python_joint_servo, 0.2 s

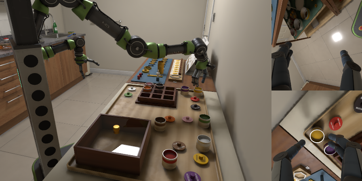R joints 26 45 50 23 -62 143, 725 -486 93, -1 0 -100, -99 -12 0, 62, tips 0 -40 146, 12 39 146, -12 38 147. L joints -1 -35 139 0 -109 1, 308 218 56, 57 0 -82, -82 0 -57, 126, tips 0 75 145, 12 -74 147, -12 -74 147. Torso joints 642. Base. Camera -215 -1165 510, 52 76 -40, 82 -57 1
right.servo_j([0.446, 0.786, 0.871, 0.404, -1.082, 2.488])
right.gripper.move(0.062)
right.move_thumb(0.000, -0.040, 0.146)
right.move_index(0.012, 0.039, 0.146)
right.move_middle(-0.012, 0.038, 0.147)
left.servo_j([-0.013, -0.610, 2.423, 0.001, -1.908, 0.011])
left.gripper.move(0.126)
left.move_thumb(0.000, 0.075, 0.145)
left.move_index(0.012, -0.074, 0.147)
left.move_middle(-0.012, -0.074, 0.147)
torso.move(0.642)
base.move(0.000, 0.000, 0.000)

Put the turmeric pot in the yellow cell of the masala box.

right.servo_j([0.446, 0.781, 0.879, 0.407, -1.081, 2.487])
right.move_middle(-0.012, 0.039, 0.147)
